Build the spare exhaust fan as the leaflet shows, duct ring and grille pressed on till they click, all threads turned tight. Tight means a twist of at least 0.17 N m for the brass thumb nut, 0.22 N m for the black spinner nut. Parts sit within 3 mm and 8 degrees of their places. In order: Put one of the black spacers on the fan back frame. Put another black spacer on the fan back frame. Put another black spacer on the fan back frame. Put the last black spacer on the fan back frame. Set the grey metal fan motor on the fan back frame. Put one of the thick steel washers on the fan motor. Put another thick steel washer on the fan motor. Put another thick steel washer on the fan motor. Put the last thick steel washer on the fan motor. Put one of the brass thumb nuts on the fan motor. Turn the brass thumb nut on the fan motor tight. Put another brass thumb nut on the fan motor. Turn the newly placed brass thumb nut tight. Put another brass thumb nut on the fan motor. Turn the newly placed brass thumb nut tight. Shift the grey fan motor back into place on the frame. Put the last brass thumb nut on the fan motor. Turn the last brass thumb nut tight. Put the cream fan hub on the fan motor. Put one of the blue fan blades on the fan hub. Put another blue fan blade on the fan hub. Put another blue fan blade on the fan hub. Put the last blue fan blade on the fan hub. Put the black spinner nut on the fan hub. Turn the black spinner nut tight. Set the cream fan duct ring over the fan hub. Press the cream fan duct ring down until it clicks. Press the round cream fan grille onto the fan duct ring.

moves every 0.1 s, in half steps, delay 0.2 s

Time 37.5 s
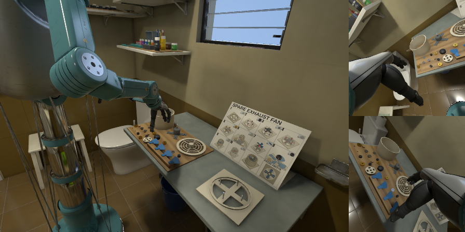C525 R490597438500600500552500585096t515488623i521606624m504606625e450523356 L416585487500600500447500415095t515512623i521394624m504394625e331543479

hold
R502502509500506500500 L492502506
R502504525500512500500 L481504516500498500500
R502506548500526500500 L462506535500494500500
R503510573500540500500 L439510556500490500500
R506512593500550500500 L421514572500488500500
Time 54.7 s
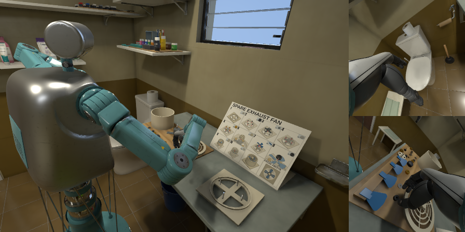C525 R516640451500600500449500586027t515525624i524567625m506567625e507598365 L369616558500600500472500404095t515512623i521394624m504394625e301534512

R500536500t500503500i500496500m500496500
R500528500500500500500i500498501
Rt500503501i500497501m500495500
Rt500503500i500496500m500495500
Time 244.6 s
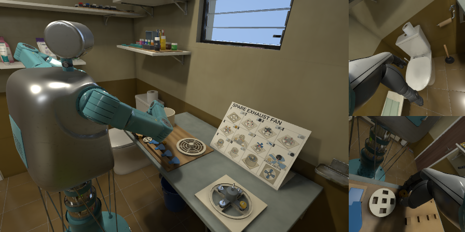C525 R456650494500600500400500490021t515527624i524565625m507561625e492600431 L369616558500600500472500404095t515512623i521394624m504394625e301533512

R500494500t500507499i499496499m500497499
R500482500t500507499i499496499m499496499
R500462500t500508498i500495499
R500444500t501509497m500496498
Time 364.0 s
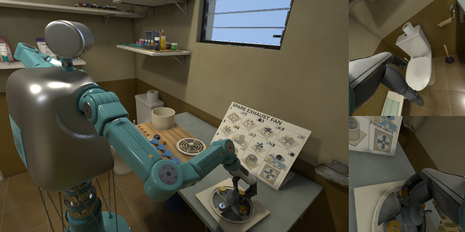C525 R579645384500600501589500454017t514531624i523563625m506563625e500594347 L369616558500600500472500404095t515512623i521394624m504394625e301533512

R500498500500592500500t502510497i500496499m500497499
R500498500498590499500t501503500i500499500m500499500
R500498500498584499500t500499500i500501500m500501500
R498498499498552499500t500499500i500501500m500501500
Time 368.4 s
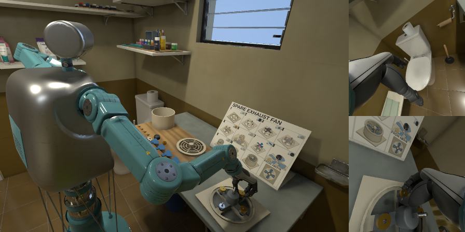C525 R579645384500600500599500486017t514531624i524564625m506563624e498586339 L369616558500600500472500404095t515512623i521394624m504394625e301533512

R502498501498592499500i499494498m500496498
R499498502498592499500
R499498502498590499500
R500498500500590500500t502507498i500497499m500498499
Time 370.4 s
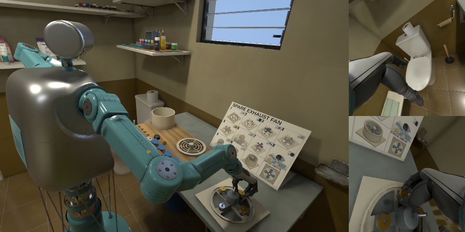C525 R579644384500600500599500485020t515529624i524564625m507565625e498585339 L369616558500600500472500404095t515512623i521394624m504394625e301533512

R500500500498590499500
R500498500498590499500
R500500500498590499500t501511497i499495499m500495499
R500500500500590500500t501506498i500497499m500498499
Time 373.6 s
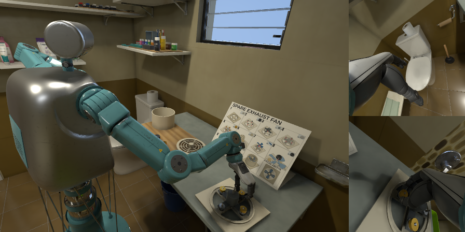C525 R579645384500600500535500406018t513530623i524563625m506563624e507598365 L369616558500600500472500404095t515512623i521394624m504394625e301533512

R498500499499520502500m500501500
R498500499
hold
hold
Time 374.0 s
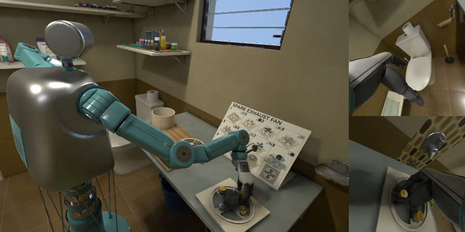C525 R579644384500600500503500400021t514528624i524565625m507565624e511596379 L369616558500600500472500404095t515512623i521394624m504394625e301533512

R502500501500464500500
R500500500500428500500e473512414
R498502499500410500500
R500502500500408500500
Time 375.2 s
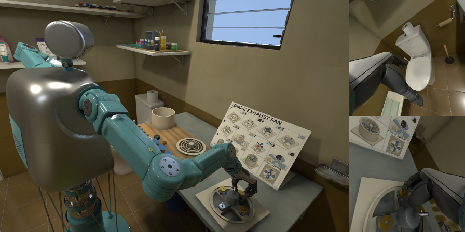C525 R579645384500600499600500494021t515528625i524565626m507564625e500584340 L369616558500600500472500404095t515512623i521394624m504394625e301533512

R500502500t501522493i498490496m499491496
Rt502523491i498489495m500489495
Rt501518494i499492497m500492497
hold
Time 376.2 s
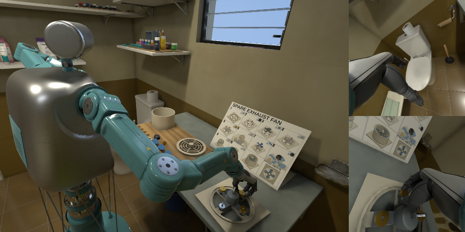C525 R579645384500600500600500499016t515532624i524561625m506563625e499582338 L369616558500600500472500404095t515512623i521394624m504394625e301533512

R501504498500526500500t505526490i498489497
Rt506526490
hold
R501504498
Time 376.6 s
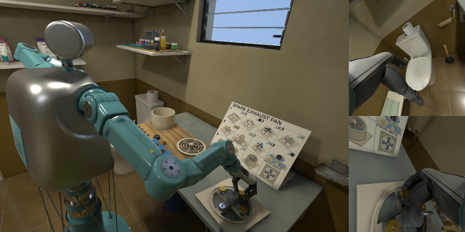C525 R579645385500600501595500468015t513532624i524561624m506563625e501587343 L369617558500600500472500404095t515512623i521394624m504394625e301533512

R501504498498506499500
R501504496498532501500
R501504496499560502500t508526490i497490496
R501504496500574500500
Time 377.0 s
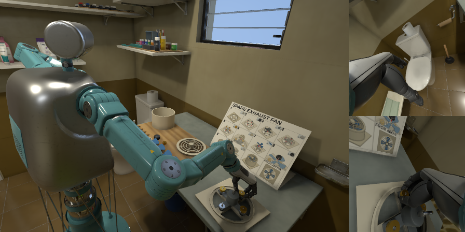C525 R579645385501600500594499466015t513532624i525560625m505563624e501588343 L369617558500600500472500404095t515512623i521394624m504394625e301533512

R499504498500572500500
R499504498498548501500
R499504498498520501500
hold
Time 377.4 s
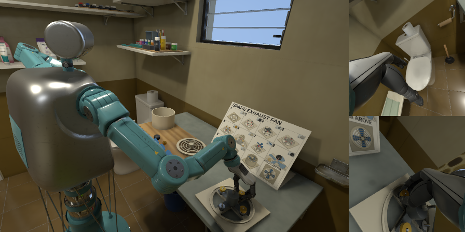C525 R579645385501600501570500428015t513532624i524561625m505563624e504595355 L369617558500600500472500404095t515512623i521394624m504394625e301533512

hold
R497502495500526500500t510526490
R497502495500544500500
R499502498499536502500
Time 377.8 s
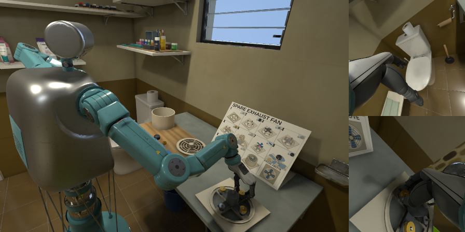C525 R579645385501600500564500423015t513532624i524561625m505563625e505596358 L369617558500600500472500404095t515512623i521394624m504394625e301533512

hold
hold
hold
R499502498498524499500
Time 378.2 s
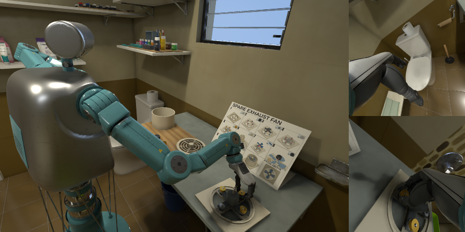C525 R579645384500600500546500411015t515532624i524561625m505563625e507598364 L369617558500600500472500404095t515512623i521394624m504394625e301533512

R497504497498546499500
R499504498500558500500
R497502497500556500500
R496502499499536502500
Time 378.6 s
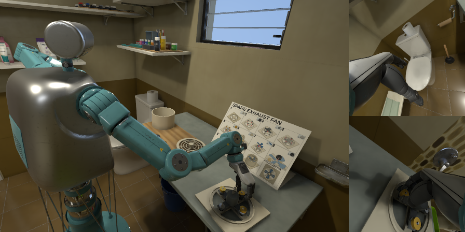C525 R579645384501600500532500405015t515532624i524561625m505563625e508598369 L369616558500600500472500404095t515512623i521394624m504394625e301533512

Rt510526489i497487495
hold
hold
hold
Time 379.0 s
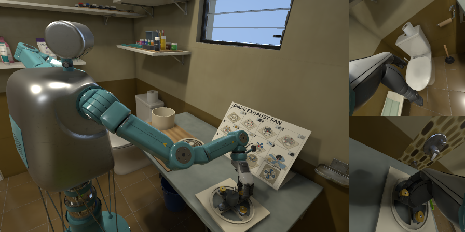C525 R579645384500600500507500400015t514532624i524562625m506562624e511597378 L369617558500600500472500404095t515512623i521394624m504394625e301533512

Rt505513496i498493498m500494498
Rt500499500i500499500m500499500
Ri500501500m500501500
Rt500499500i500502500m500502500
R500502500t501499500i500502500m500503500
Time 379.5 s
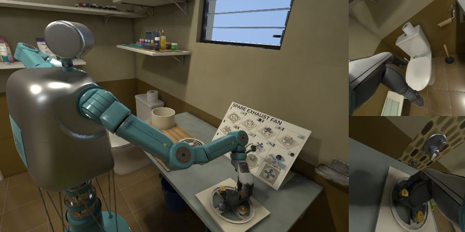C525 R579645384500600500507500400018t514530624i524563625m506563625e511597378 L369616558500600500472500404095t515512623i521394624m504394625e301533512

Rt501498500i500503500m500503500
Rm500501500
Ri500501500
R500498500501482498500
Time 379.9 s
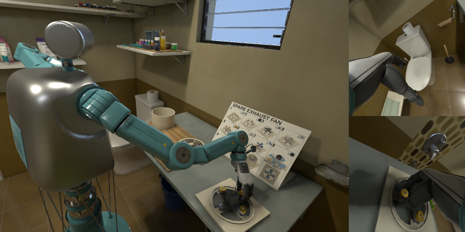C525 R578645384500600500506500400023t514528624i524566625m506566625e511597378 L369616558500600500472500404095t515512623i521394624m504394625e301533512

R501494498501448498500t500499500e483504433
R501494498500422500500m500501500
R501496498499412502500
R500500500500410500500
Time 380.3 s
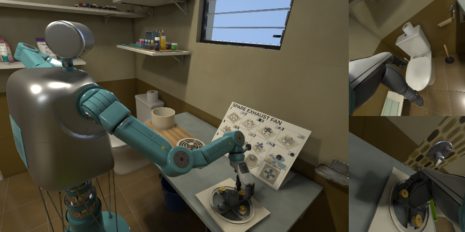C525 R579645384501600500530499405024t514528624i524567625m506565625e509598372 L369616558500600500471500404095t515512623i521394624m504394625e301533512

R500500500502410501500t501499501m501501501
R500500500502412501500e476448411
R500498500502412501500t501500500
R501498502502412501500t500506500i500495500m500495500
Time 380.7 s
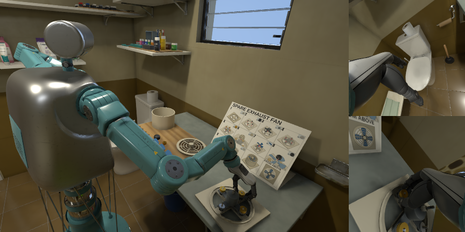C525 R579645384500600500582500442025t515526624i524567625m506567625e503594352 L369617558500600500472500404095t515512623i521394624m504394625e301533512

R502498501502412501500m500494500
R502498499501430498500t500505500i499494500m500494500
R502500499501464498500t500501500i499499500m500498499
Rt500512496i499494498m500495497
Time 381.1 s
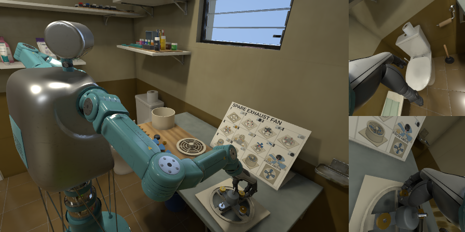C525 R579645384500600500600500502019t516530625i524563626m507564626e500582338 L369616558500600500472500404095t515512623i521394624m504394625e301533512

R500502500t500523492i498490496m499491495
Rt501530488i498486495m499487494
hold
hold
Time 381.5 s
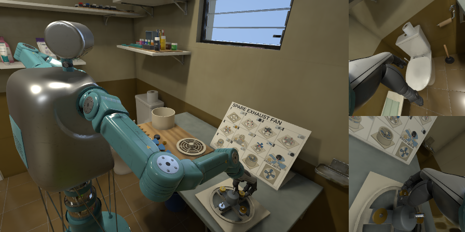C525 R579645384500600500599500511016t517531624i524562625m506562625e499580336 L369616558500600500472500404095t515512623i521394624m504394625e301533512

R502502499500524500500
R502504499500548500500
R502504499500560500500
R501504498500558500500
R501504496500538500500
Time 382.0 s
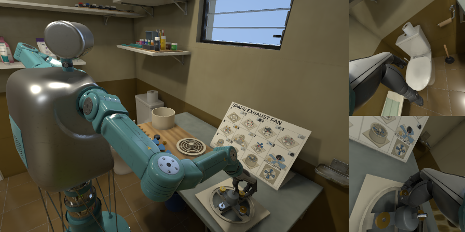C525 R579645384500600500600500494015t515532624i524560625m506562625e500582338 L369616558500600500472500404095t515512623i521394624m504394625e301533512

Ri498490497m499485494
hold
R499504496t508528489
hold
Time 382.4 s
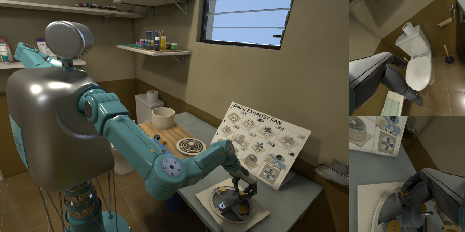C525 R579645385501600501595499468014t510532624i524558625m506564625e501587343 L369617558500600500472500404095t515512623i521394624m504394625e301533512

R499504496499514502500
R500504494499538502500t509528489i498491496m499484493
R500504494499542502500
R497504495498526501500t511528489
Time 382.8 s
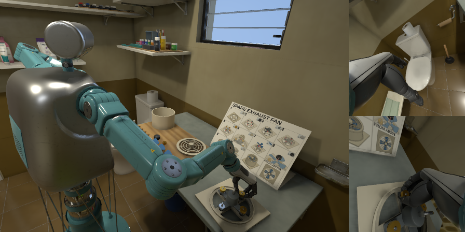C525 R579645385501600501592500462014t510532624i524558625m506564626e501587343 L369617558500600500472500404095t515512623i521394624m504394625e301533512

hold
hold
hold
R500504494500524500500t512527489
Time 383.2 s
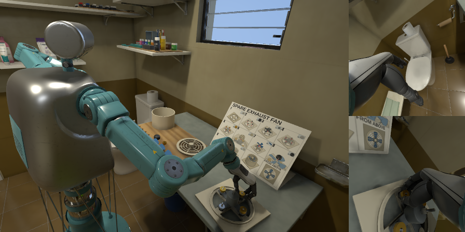C525 R579645384501600500585499448013t510533624i524558624m506564626e503591348 L369617558500600500472500404095t515512623i521394624m504394625e301533512

R500504494500544500500
R499502496499536502500
Rt514527489m500483493
R497502495
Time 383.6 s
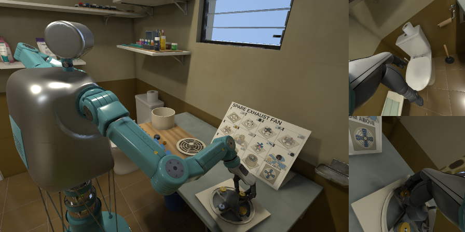C525 R579645384501600500575499434013t509534623i525558624m506565626e504593352 L369617558500600500472500404095t515512623i521394624m504394625e301533512

R497502497500502500500t515527489m499482492
hold
Rt516527489
R499502498500498500500t516524490m500483492
R499500496500490500500t516523491i497492497m500484493
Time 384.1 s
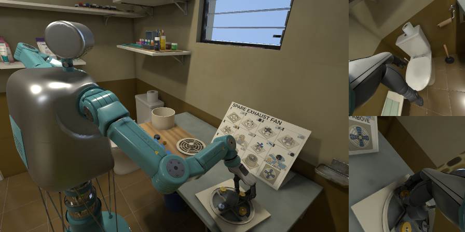C525 R579645384501600500573499432013t510534623i525558624m506565626e504594353 L369617558500600500472500404095t515512623i521394624m504394625e301533512

R500498494499482502500t508512497i498496499m500491497
R500498494499480502500t498501500i500499500m499500500
R500498494500484500500t498500500i500500499m499501500
R499498496t498500499i500501499m500502500
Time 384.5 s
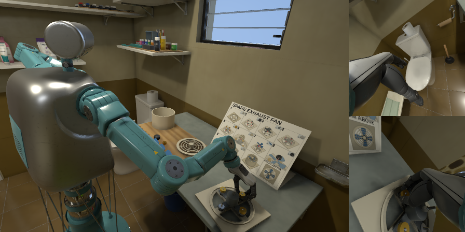C525 R579645383500600500578500438014t512533624i525559625m506565626e503593351 L369617558500600500472500404095t515512623i521394624m504394625e301533512

R499492498t499499499i500502500m500502500
R499478498t499498499i500502500m500503500e504482493
R495456495500498500500t501495500i499505500m500505500
R488432493500492500500t503489500i499512500m500509499
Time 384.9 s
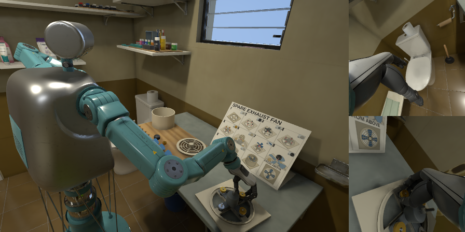C525 R579644383500600500582500443019t510531624i526561625m506567626e503591348 L369616558500600500472500404095t515512623i521394624m504394625e301533512

R474430489500482500500t504485501i499516501m500513500e483462454
R459446483501470502500t503485501i499516501m501513500e460492448
R453462475499464502500t502490500m501507499e441520449
R459478475500470500500m501503499e444526462
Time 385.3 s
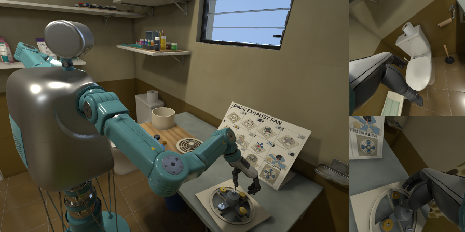C525 R576632381501600500586499449039t512520624i525573625m506576626e502584342 L369616558500600500472500404095t515512623i521394624m504394625e301533512

R470492480500478500500t501498500
R484500490i500501500
hold
hold
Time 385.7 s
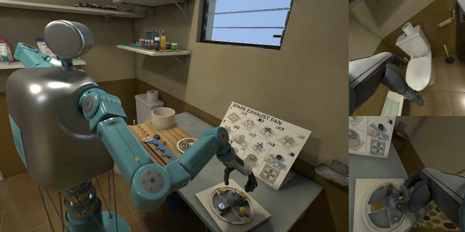C525 R567627377500600500595500469057t514511624i524583626m507584625e491588334 L369616558500600500472500404095t515512623i521394624m504394625e301533512

hold
hold
R500510500
R498522499
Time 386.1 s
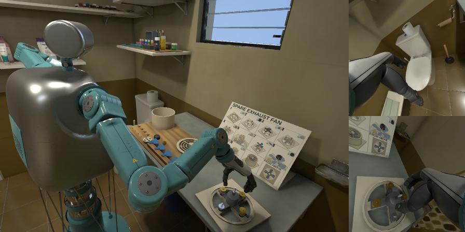C525 R567627376500600500595500470058t515510624i524583626m507584625e490588333 L369616558500600500472500404095t515512623i521394624m504394625e301533512

R498532499
R500538500
R500542500
R500542500t500503500i500497500m500498500
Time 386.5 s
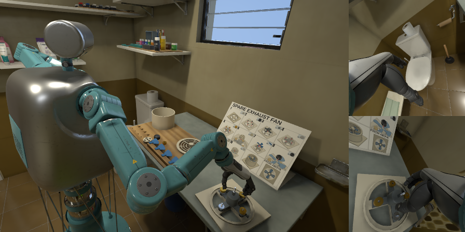C525 R567632376500600500595500470058t515510624i524583626m507584625e489590333 L369616558500600500472500404095t515512623i521394624m504394625e301533512

R500534500t500505500i500495500m500495500
R500524500e500502500
R500514500t500504500i500495500m500495500
Rt500504500i500495500m500495500
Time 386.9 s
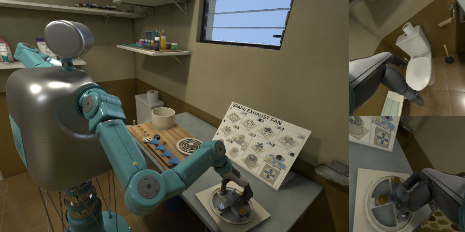C525 R567640376500600500595500470052t515513624i524580626m507581625e488592334 L369616558500600500472500404095t515512623i521394624m504394625e301533512

Rt500504500i500494500m500495500
Rt500504500i500494500m500495500
Rt500504500i500499500m500496500
Rt500499500m500499501
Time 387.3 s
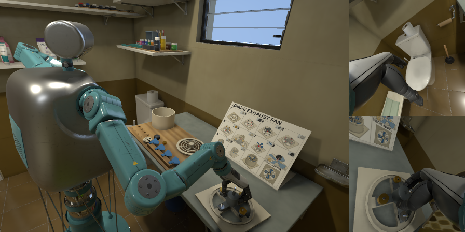C525 R567641376500600500595500470041t515518625i524574626m507574625e488592334 L369616558500600500472500404095t515512623i521394624m504394625e301533512

Rt501514497i499491498m499495498
Rt502527493i498484496m499488496
Rt502528492i498484496m499487495
R500494500i498484496m500487496
R500484500
R500474500t503528492i498483496m500487496
R500462500t503532490i498481495m500485495
R502460507t504536488i497479495m499483494
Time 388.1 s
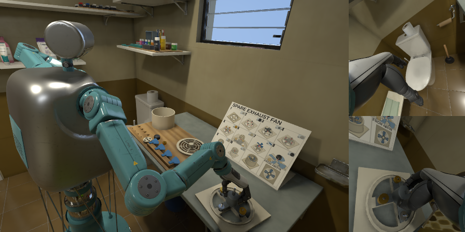C525 R567641376499600500595501470037t515520624i524573625m506572625e488592334 L370616558500600500472500404095t515512623i521394624m504394625e301533512

R503460513t504538486i497479494m499482493
R505468526
R506480539
R506490547
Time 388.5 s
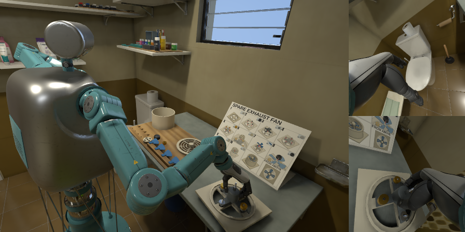C525 R567635377500600500595500470037t515520624i524572626m506572625e490590334 L370616558500600500472500404095t515512623i521394624m504394625e301533512

R506492547
R507492545500504500500
R507492545501508498500
R505494535501522498500
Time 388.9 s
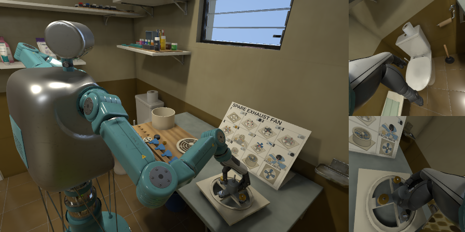C525 R568633386500600500595500470037t515520624i524572626m506572625e496588338 L370616558500600500472500404095t515512623i521394624m504394625e301533512

R503494519500538500500
R500494506500552500500
R499492502500556500500
R498492501500556500500
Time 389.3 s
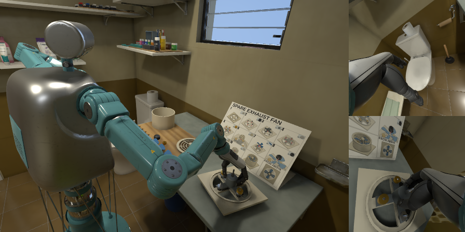C525 R569633393500600500589500455037t515521624i524572626m506572625e502588345 L370616558500600500472500404095t515512623i521394624m504394625e301533512

R499492502500556500500
R499494502500556500500e518516557
R499494504500554500500e528482541
R499494504500554500500e542440522
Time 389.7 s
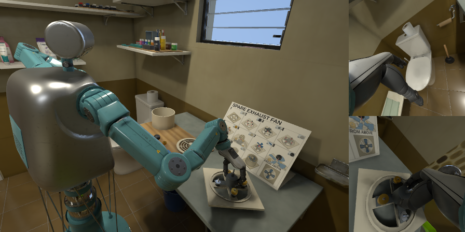C525 R569633393500600500563500423037t515521624i524572626m506572625e506595357 L370616558500600500472500404095t515512623i521394624m504394625e301533512

R498492499499556498500e545422516
R499492496498558499500e539430525
R499492498500558500500e532442534
R500494500502552499500e524460533
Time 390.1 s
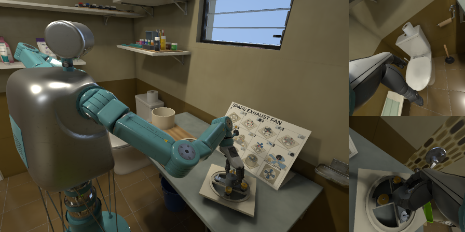C525 R569634394500600500528500404037t515521624i524572626m506572625e513586364 L370616558500600500472500404095t515512623i521394624m504394625e301533512

R500500500501544498500e516478533
R499510502500532500500
R499520502
R498524501
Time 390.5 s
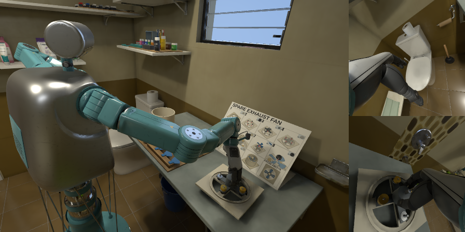C525 R569635393500600500490500400037t515521624i524572626m506572625e518578371 L370616558500600500472500404095t515512623i521394624m504394625e301533512

R498520499
R500510500
hold
hold
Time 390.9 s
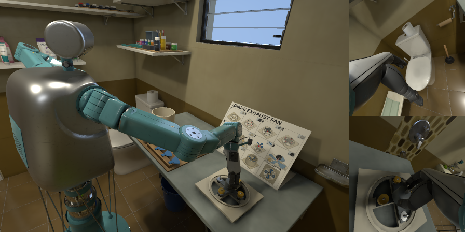C525 R569640393500600500484500401037t515521624i524572626m506572625e518580374 L370616558500600500472500404095t515512623i521394624m504394625e301533512

R498496499
hold
R500502500t502529491i498484495m500487495
Rt501510498i499494499m500495499
Rt500499500i500501500m500501500
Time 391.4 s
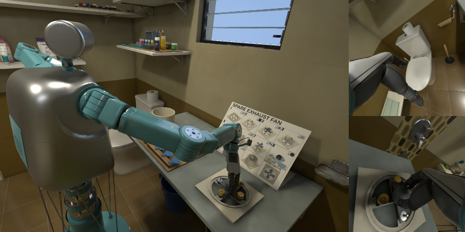C525 R569641393500600500484500401037t515520624i524572626m506572625e518580374 L369616558500600500472500404095t515512623i521394624m504394625e301533512

Rt500499500i500501500
Rt500499500i500502500m500502500
Rt500499500i500502500m500502500
Rt500495500i500505500m500506500
Rt501490500i500510500m500511500
Rt501493500i500508500m501508500
